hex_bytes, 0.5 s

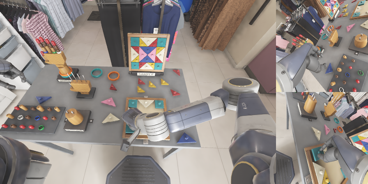R -34 557 194, 0 100 -1, -68 1 73, 2, tips 15 34 125, 16 58 126, 7 45 63, -10 42 56, -22 42 51. L -513 397 323, 0 100 0, -60 0 -80, 14, tips 15 -27 124, 15 -68 125, 7 -44 74, -10 -40 66, -21 -39 59. Base. Head 2 55. Camera 617, 0 82 57, 100 0 0

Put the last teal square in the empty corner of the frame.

80A7FC84B7ED7EC7E8FF3800800800800800800800800800800800800800800800800800800800800800D9A800800800800800800800800800800800800800800800800800800800800
